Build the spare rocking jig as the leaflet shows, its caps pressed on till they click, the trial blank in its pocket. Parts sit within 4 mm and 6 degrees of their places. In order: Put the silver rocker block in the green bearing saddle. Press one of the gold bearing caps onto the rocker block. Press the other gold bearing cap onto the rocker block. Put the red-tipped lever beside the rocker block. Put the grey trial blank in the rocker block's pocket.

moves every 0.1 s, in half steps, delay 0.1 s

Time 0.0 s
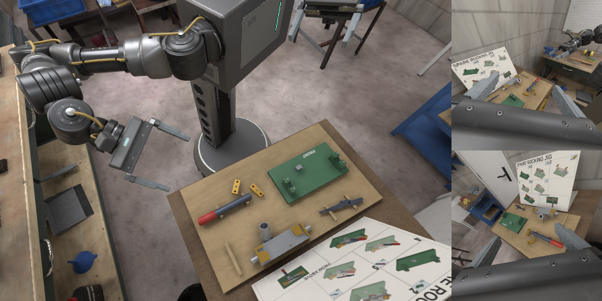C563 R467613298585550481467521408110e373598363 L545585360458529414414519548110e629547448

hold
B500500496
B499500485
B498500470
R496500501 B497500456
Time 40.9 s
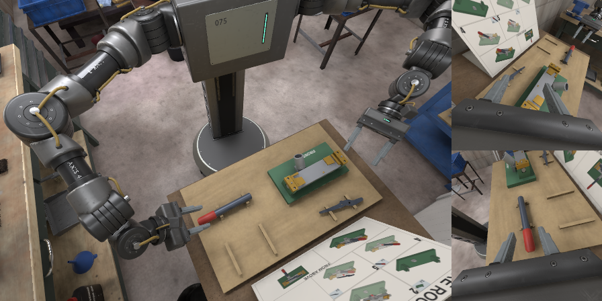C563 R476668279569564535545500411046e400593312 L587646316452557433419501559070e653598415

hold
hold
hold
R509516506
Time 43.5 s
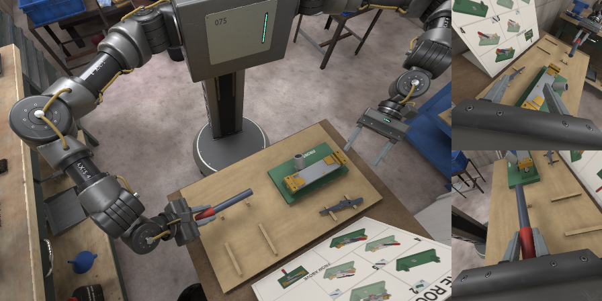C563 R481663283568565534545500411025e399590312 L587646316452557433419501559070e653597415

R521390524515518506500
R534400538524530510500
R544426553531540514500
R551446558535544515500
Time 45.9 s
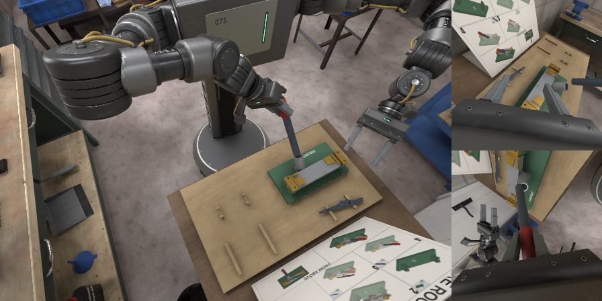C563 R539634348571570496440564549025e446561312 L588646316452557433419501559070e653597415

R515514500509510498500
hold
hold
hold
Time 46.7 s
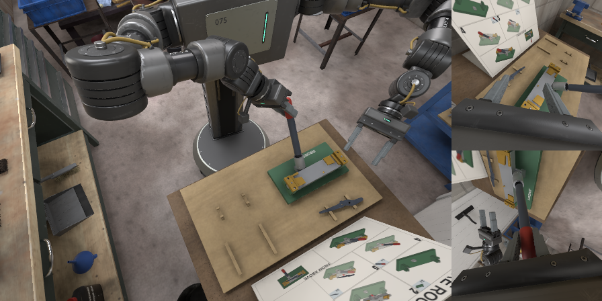C563 R541636348572570496443562554025e449563312 L588646316452557433419501559070e653597415

R500504494
R501506494
R502508492
R502508492
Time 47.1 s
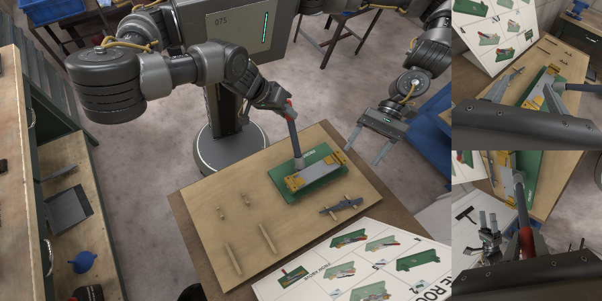C563 R542638347572570496443562554025e449565311 L587646316452557433419501559070e653597415

R501508494
R501506494
R503506495498502500500
R504506493
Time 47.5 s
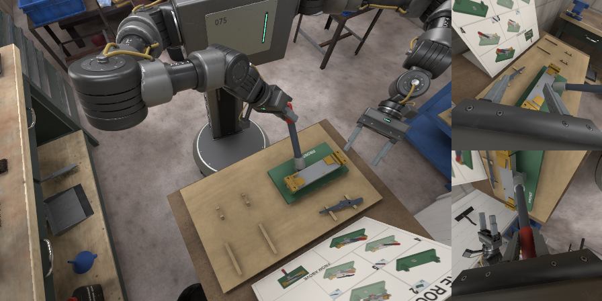C563 R542639345572570496443562554025e449567310 L587646316452557433419501559070e653597415

R502508492
R502508492
R502508492
R502506492
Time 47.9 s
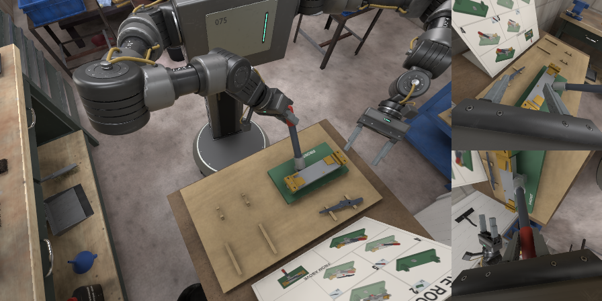C563 R543641344572570496443562554025e449570309 L587646316452557433419501559070e653597415

R501506494
R501506494
R502508492
R502508492
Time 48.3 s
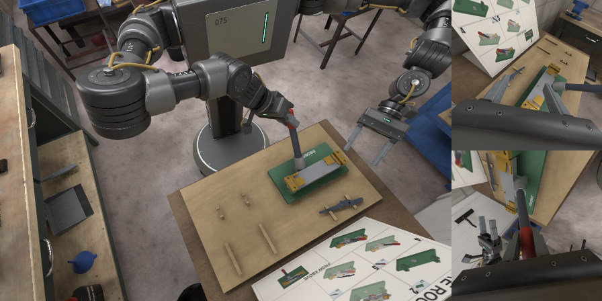C563 R544643343572570496443562554025e449572308 L588646316452557433419501559070e653597415

R502508492
R501506494
R501506494
R502508492
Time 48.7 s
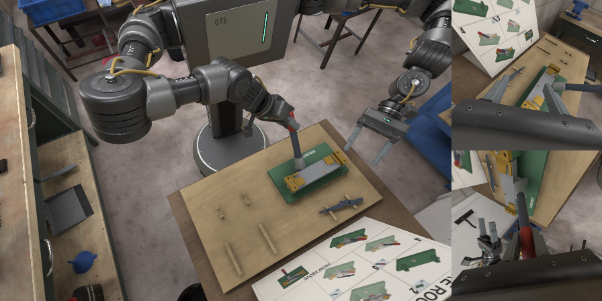C563 R544644342572569496443562554025e448574308 L587646316452557433419501559070e653597415

R504510491
R500500498
hold
hold
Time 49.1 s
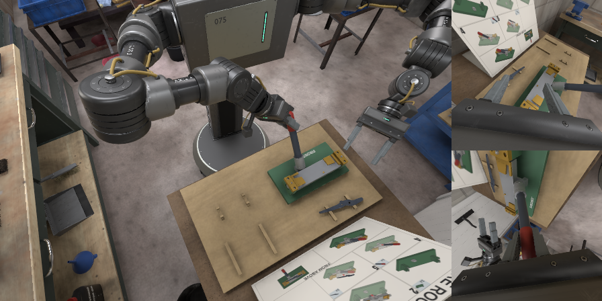C563 R544644342572569495443562554025e448574308 L587646316452557433419501559070e653597415

hold
hold
hold
R500500498500500500510
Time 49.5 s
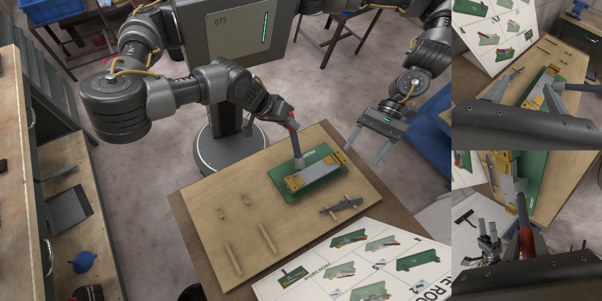C563 R544644342572569495443562554025e448574308 L587646316452557433419501559070e653597415

R500500498500500500509
hold
hold
R500500500
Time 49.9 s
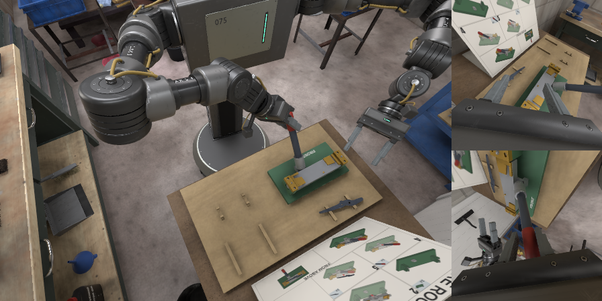C563 R544644341572569495443562554035e448574308 L587646316452557433419501559070e653597415

hold
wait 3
R485486500 L500508485500510500464
R471472501 L500520469500520500500
R457464497494492500500 L497534448502534499500
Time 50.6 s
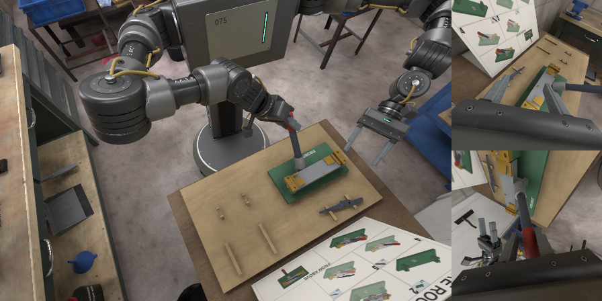C563 R543643342572569495443562554035e445572308 L588647314449557435422501562070e652598412

R455468491484484500500 L496544433503544497500
R458478477471472499500 L497550423503552497500
R465492468463462499500 L499556421503552497500
R470500463457456499500 L497558429502546499500
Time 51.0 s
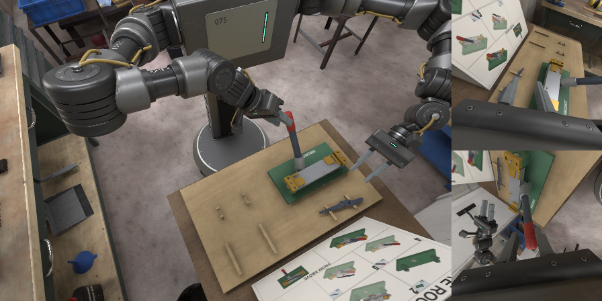C563 R534637339573568496437569536034e432572308 L587656301432559456445500584034e642600391

R470500463455454497500e432528501 L496558441502538499500
R470498465453454496500e433528504 L493550463500522498500
R469498467453456496536 L490536483500508498500
R471498468453456496500 L493520496
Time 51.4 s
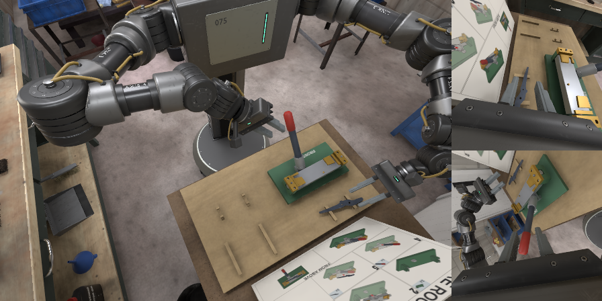C563 R528637331575566498434575493034e419578308 L586667290425560473466499594034e630603374

R472498466453456496500 L498508500
R472500466453458496500
R470500465453458496500
R468500465452458496500
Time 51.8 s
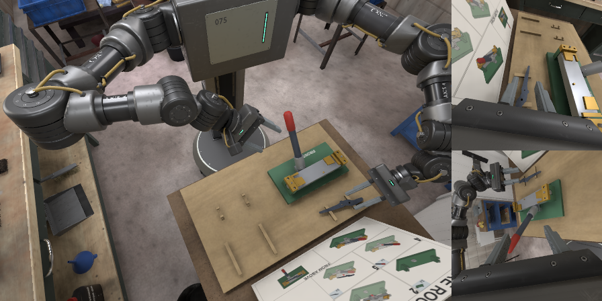C563 R522637324577564500445567450070e407583310 L585669290425560473466499594034e629604374

R470498465452458496500e450512516
R470500465452458494500e456512518
R470504463452458494500
R470510463452460494500
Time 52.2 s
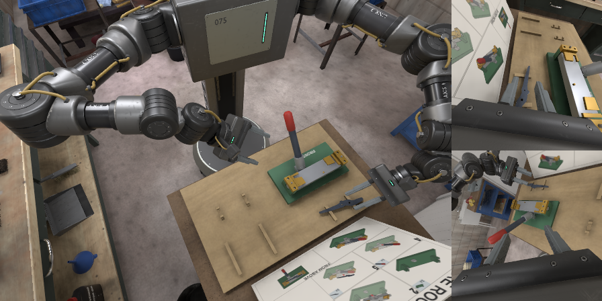C563 R516637317579561502467546418070e398586313 L585669290425560473466499594034e629604374

R470516465450460495500
R472524466452462494500
R473530468454464494500
R478534474464472495500
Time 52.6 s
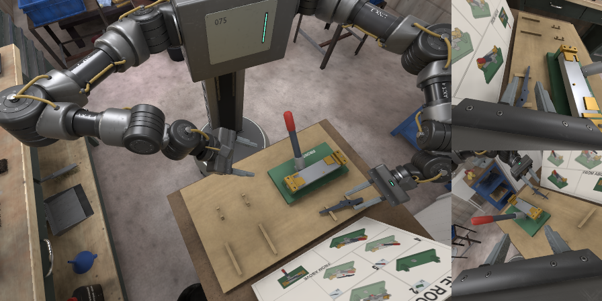C563 R510641310581559504493516402070e392591316 L585669290425560473466499594034e629604374

R484530481474478496500
R490520491486488498500
hold
hold
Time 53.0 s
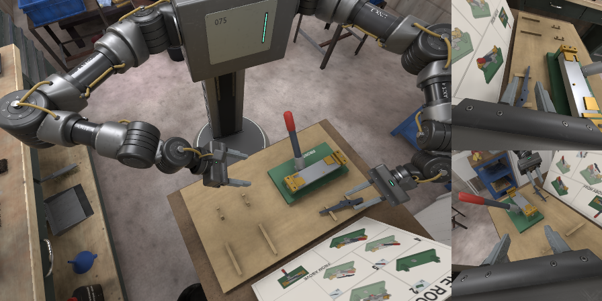C563 R507646306582557505507500400070e390594317 L585669290425560473466499594034e629604374

hold
hold
L492516500
L484532498498500500500
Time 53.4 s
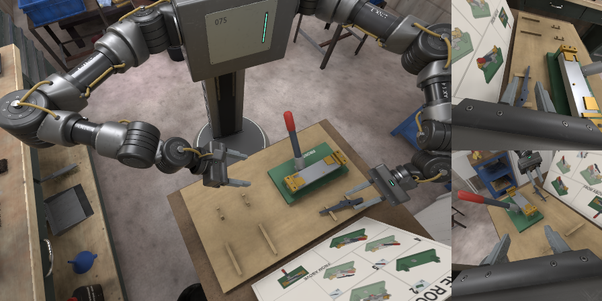C563 R507646306582558505506500400070e390594317 L585669290425560473465499594034e629605374

L478544498
L478544496
L483536496
L489524495
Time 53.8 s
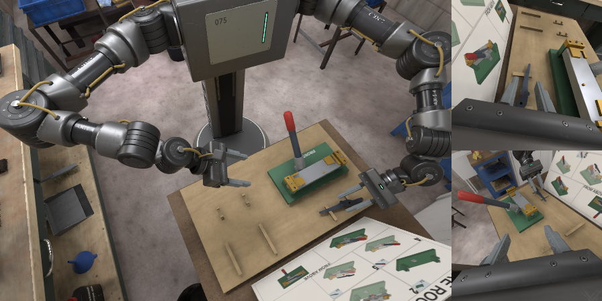C563 R507646306582558505506500400070e390594317 L581677289425560473466500594034e627610372

L494512499
hold
hold
hold
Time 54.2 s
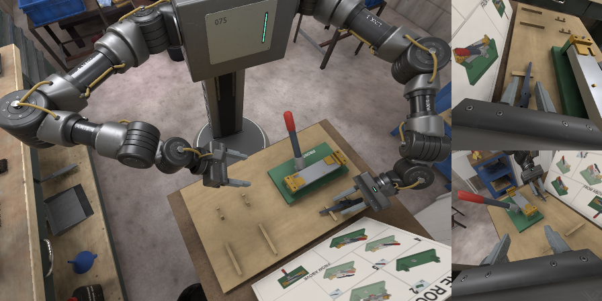C563 R507646307582558505506500400070e390594317 L580680289425560472466500594034e626611372

L500500500500502500476
hold
L500500500500500500500
hold
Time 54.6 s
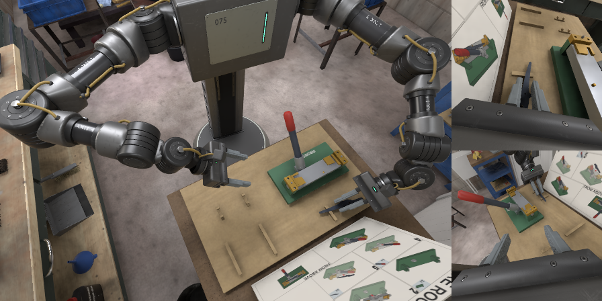C563 R507646306582558505506500400070e390594317 L580680289425560473466500594014e626611371

hold
hold
L500498500500500500496
L500498500500500500505
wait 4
L500480500
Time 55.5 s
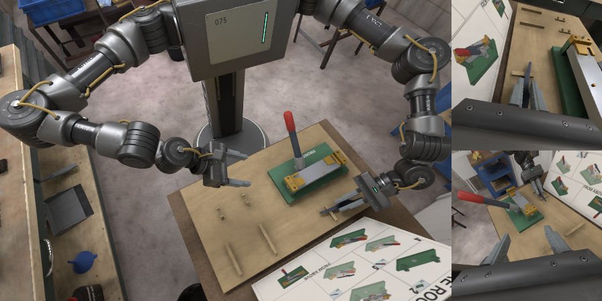C563 R507646306582558505506500400070e390594317 L580680289425560473466500594014e626611371

L497458505
L481442524
L465440549
L449446570
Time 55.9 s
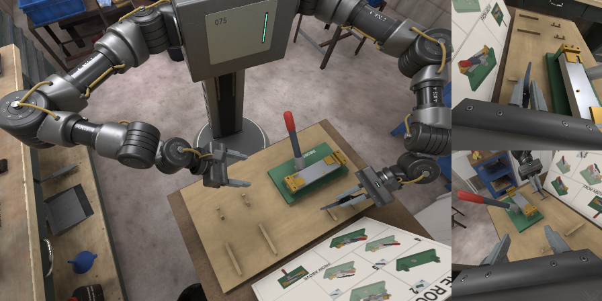C563 R507646306582557505506500400070e390594317 L577670293425560472466500594014e631605376

L442454582
L436464589
L440474582
L453496562
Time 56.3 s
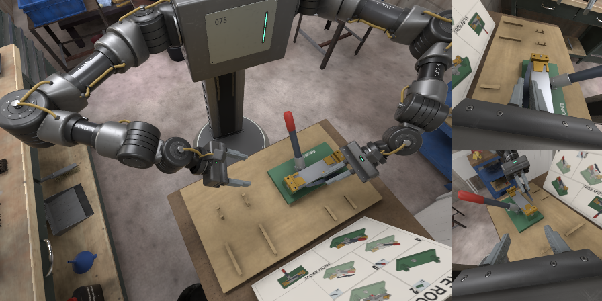C563 R507646307582557505506500400070e390594317 L564662310425560472465500594014e640603387

L474516537e508504510
L490518516e504506501
Re502496500 L497508505e500500498
Le500500500
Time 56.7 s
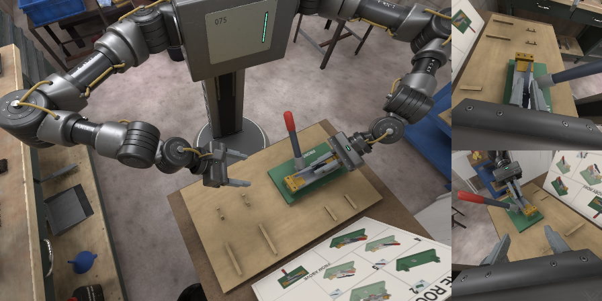C563 R507646306582558505506500400070e390595317 L561665315425560473466500594014e641604389

hold
hold
hold
hold
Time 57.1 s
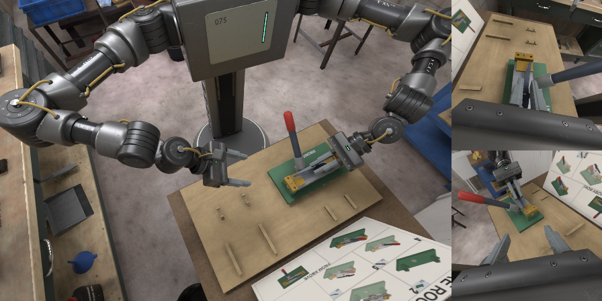C563 R507646307582557505506500400070e390594317 L561665315425560473466500594014e641603389

L502500499
L502500500
hold
hold
hold
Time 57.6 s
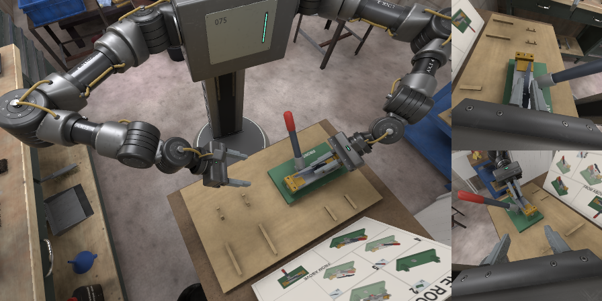C563 R507646306582558505506500400070e390594317 L561665315425560473466500594014e641603389

L500502500
L498504500500502498500
L498508500501502496500
L498510500
L498510500
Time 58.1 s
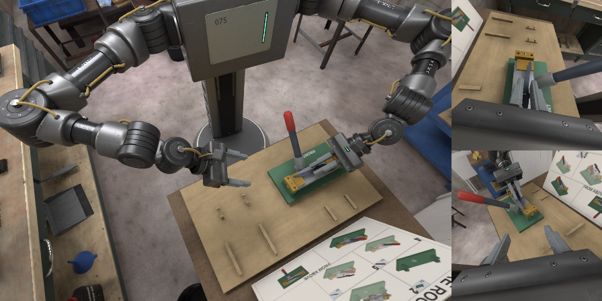C563 R507646306582558505506500400070e390594317 L561666315426562474467500594014e640603388

L500508500
L500508502
L500510502
hold
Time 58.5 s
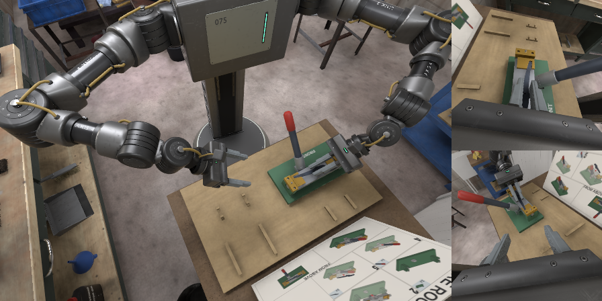C563 R507646307582558505506500400070e390594317 L560668315426561473467500594014e640604387

L500500500
hold
hold
hold
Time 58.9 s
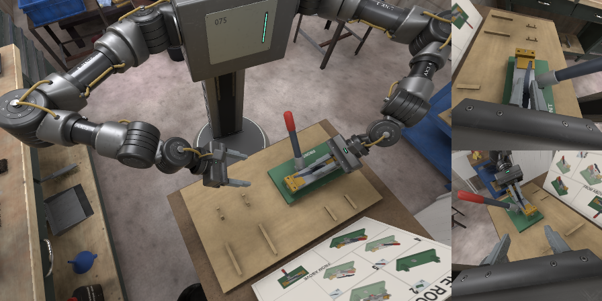C563 R507646307582558505506500400070e390594317 L560668314426562474467500594014e640604387

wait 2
L500500502500500500510
L500500502500500500509
hold
L500500500
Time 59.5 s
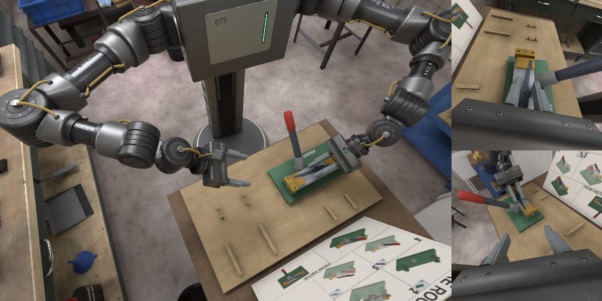C563 R507646306582558505506500400070e390594317 L560668315426562474467500594023e640604387

hold
hold
L508482502
L519462507
L534444511500498500500
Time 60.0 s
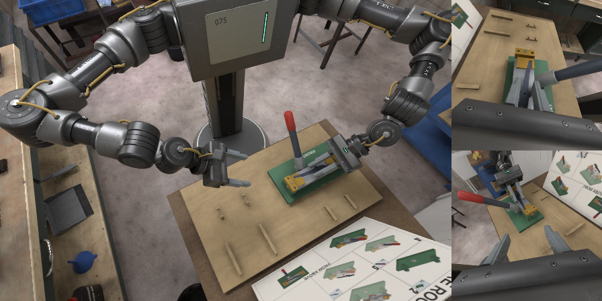C563 R507646306582558505506500400070e390594317 L561666315426562474467500594023e641602389

L548440512500494500500
L572446516500490502500
L594454518499484504500
L606464521499482504500
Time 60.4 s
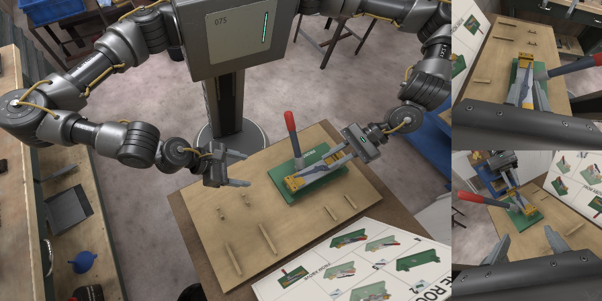C563 R507646306582557505506500400070e390594317 L573655318427561469462500592023e648597401

L610468520499482504540
L609470519499482504540
L601474517497482503540
L579480516498486501530e513490553
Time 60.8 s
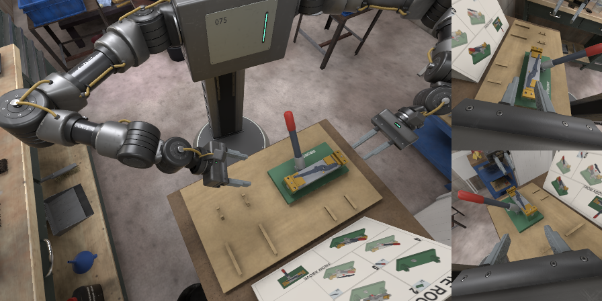C563 R508646307582557505506500400070e390594317 L595648322430558459450500586047e653596416

L557486510500490502500
L530492505
L510498501
hold
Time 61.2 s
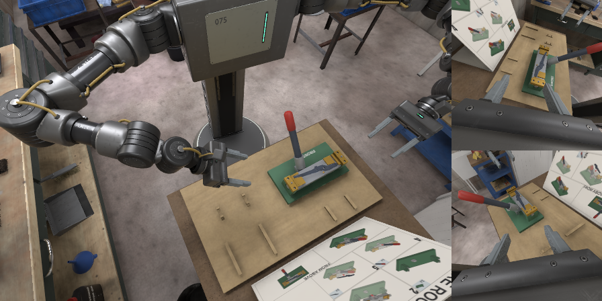C563 R507646307582558505506500400070e390594317 L605646324432557455445500583070e654595421

hold
hold
hold
hold
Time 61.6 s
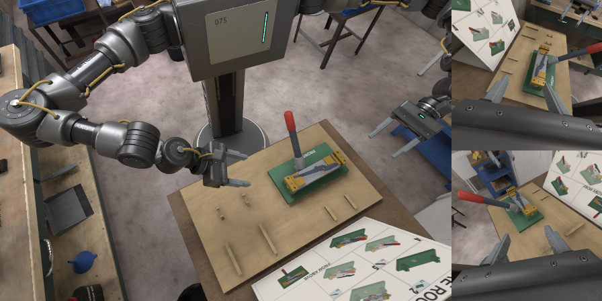C563 R507646307582558505506500400070e390594317 L605646324432557455445500583070e654595421

hold
hold
hold
hold
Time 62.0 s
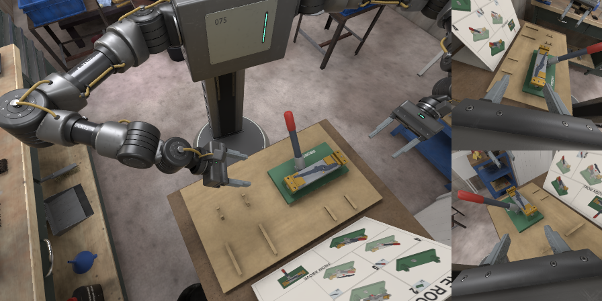C563 R507646306582558505506500400070e390594317 L605646324432557455445500583070e654595421

done
